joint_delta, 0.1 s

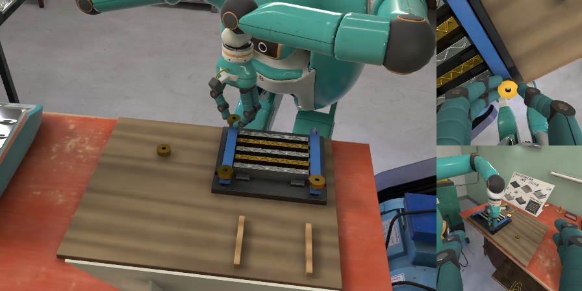R joints 21 66 95 144 -45 86 -88, 248 -266 317, 63 71 -32, 78 -58 23, 126, tips 0 -75 146, 12 74 147, -12 74 147. L joints 128 41 -79 116 -79 84 -5, 375 -20 65, 0 0 -100, -29 -96 0, 20, tips 0 19 145, 12 -18 146, -12 -19 147. Torso joints 348. Base. Camera 1238 272 725, -73 -27 -63, -38 93 3

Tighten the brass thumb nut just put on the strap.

R500500501500501500500500 L480498522501494519208485t500490496i500504499m500510497 B500500500
